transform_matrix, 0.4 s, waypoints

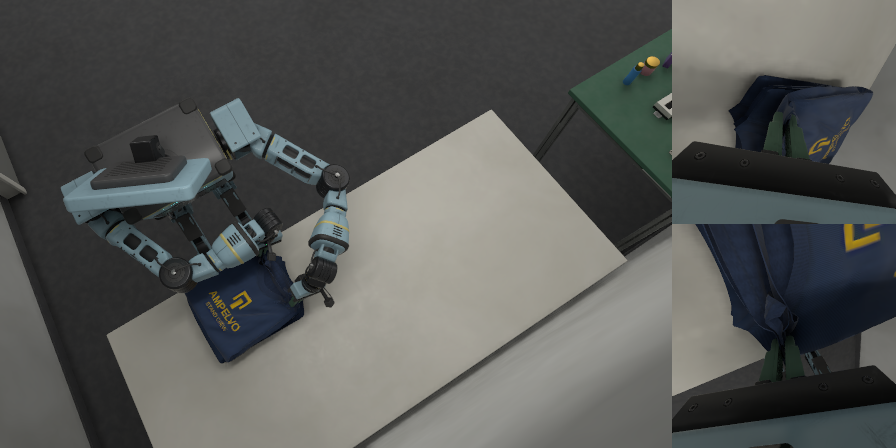R 359 112 94, -1 -33 -94, -1 -94 33, 6. L 574 125 91, -1 -60 -80, 1 -80 60, 6. Base. Camera 953 156 1623, -33 14 -93, 52 86 -5
right matrix: 1.000 -0.011 -0.014 0.359 -0.015 -0.944 -0.330 0.112 -0.009 0.330 -0.944 0.094; gripper: 0.006
left matrix: 1.000 0.009 -0.007 0.574 0.003 -0.797 -0.604 0.125 -0.011 0.604 -0.797 0.091; gripper: 0.006
base: 0.000 0.000 0.000

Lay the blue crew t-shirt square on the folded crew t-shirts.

right matrix: 1.000 -0.010 -0.019 0.358 -0.015 -0.946 -0.324 0.113 -0.015 0.324 -0.946 0.094; gripper: 0.026
left matrix: 1.000 0.009 -0.007 0.573 0.003 -0.797 -0.603 0.125 -0.011 0.603 -0.797 0.091; gripper: 0.026
